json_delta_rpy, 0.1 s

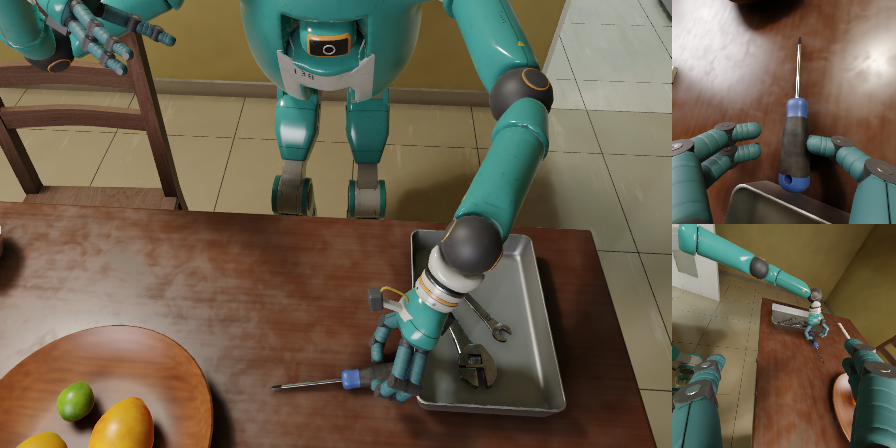R 436 -230 325, 24 86 -44, 93 -7 36, 126, tips 0 -75 146, 12 74 147, -12 74 147. L 770 119 34, 38 -44 -81, -92 -15 -35, 44, tips 0 31 130, 12 -30 131, -12 -30 130. Camera 1101 83 754, -64 -4 -77, -6 100 0

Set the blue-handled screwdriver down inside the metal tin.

{}
